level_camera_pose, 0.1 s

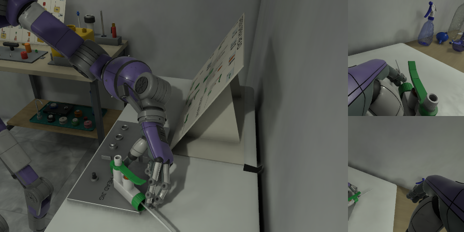R -291 91 354, 0 100 0, 86 0 -51, 96, tips 15 -12 123, 21 106 124, 4 106 125, -13 107 122. L -72 469 434, -49 73 -47, -70 -1 71, 96, tips 15 13 123, 24 -106 124, 7 -106 125, -10 -40 66. Camera 508, 1 56 83, 100 -3 0
R427523338500600500586500449096t500500500i500500500m500500500r500500500 L482617359451573453430499571096t500500500i500500500m500500500r500500500

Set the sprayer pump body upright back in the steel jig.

L483615360t500501500i500501500r500500499
